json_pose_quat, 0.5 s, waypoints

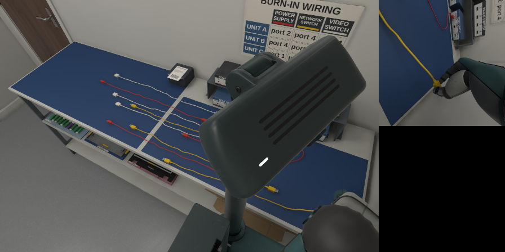R 267 423 944, 54 4 -84, -28 95 -14, 4, tips 15 33 125, 16 59 126, 7 45 63. Base. Camera -4 -39 1819, -38 49 -78, 86 50 -10
{"arm": {"position": [0.267, 0.423, 0.944], "rotation": [0.282, -0.153, 0.947, -0.026], "gripper": 0.004, "thumb": [0.015, 0.033, 0.125], "index": [0.016, 0.059, 0.126], "middle": [0.007, 0.045, 0.063]}, "base": [0.000, 0.000, 0.000]}

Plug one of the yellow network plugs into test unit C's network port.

{"arm": {"position": [0.205, 0.534, 0.945], "rotation": [0.358, -0.498, 0.784, -0.094], "gripper": 0.000, "thumb": [0.017, 0.051, 0.119], "index": [0.019, 0.043, 0.120]}}
